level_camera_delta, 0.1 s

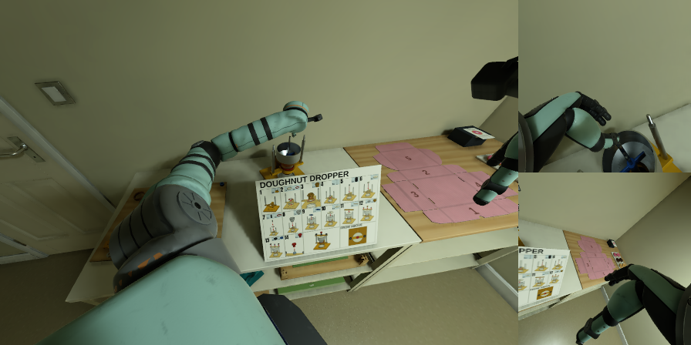R 299 173 159, 0 100 0, 79 0 61, 81, tips 13 -10 103, 18 89 104, 3 90 105. L 117 371 629, 25 91 32, 34 23 -91, 24, tips 13 -21 104, 18 -57 105, 3 -58 105. Base. Head 52 41. Camera 655, -3 69 73, 100 4 0

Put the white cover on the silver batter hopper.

R500500500 L488500495499498500508t500506500i500494500m500494500 B500500500
